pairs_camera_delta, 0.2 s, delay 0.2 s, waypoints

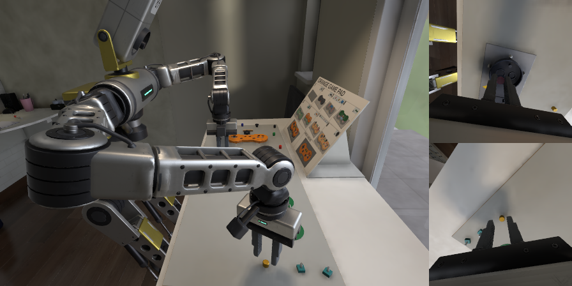R 108 229 473, 7 90 43, -82 -20 54, 28. L 34 27 889, 6 90 43, 99 -2 -11, 16. Base. Camera 470, -7 -90 -43

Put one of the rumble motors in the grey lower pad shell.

R: position x=+0 y=+0 z=+0 rotation rx=-0.2 ry=-0.5 rz=-0.4 | L: position x=+0 y=+0 z=+1 rotation rx=+0.0 ry=+0.1 rz=+0.0 grip=-16 | base forward=+0 left=+0 turn_left=+0.0
